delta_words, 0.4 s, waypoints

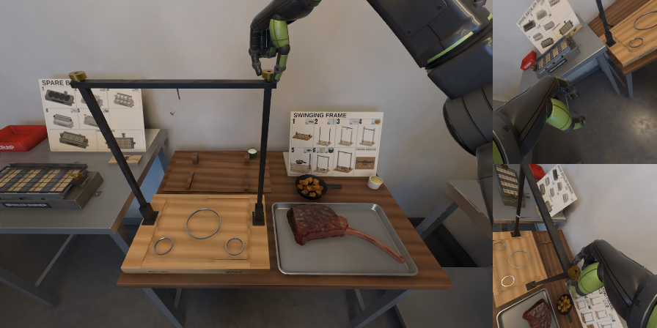R 43 134 448, 1 100 1, -64 0 77, 20, tips 15 22 124, 16 70 125, 7 44 70, -10 42 61, -21 41 56. L -577 412 74, 1 100 -2, 9 -2 -100, 42, tips 15 -18 124, 24 -75 125, 7 -76 125, -10 -40 66, -22 -39 60. Base. Head 0 41. Camera 1436, 0 65 76, 100 0 0

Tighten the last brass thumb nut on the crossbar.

R up 1 close 16t483512500i516489500m500500500l500500500 L right 0 tipaway 0 open 1t500500500i500500500m500499500r500500500l501500499 B500500500 E497500
